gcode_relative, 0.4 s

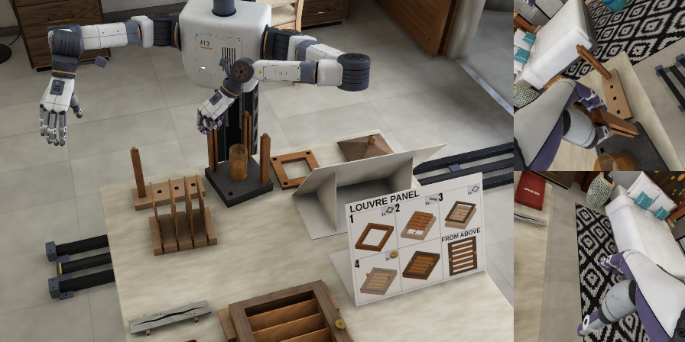R 668 -272 1132, 0 0 -100, 100 0 0, 96, tips 15 -12 123, 21 106 124, 4 106 125, -13 107 122, -28 104 102. L 405 46 979, 1 0 -100, -64 77 -1, 18, tips 15 -30 124, 23 -63 125, 6 -63 125, -10 -43 56, -22 -42 51. Base. Camera 1735 462 2125, -71 -14 -69, -21 98 2

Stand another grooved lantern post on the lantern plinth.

T2 G91 G1 X0.2 Y-0.2 Z-7.4 A0.0 B0.0 C0.0 S2.9
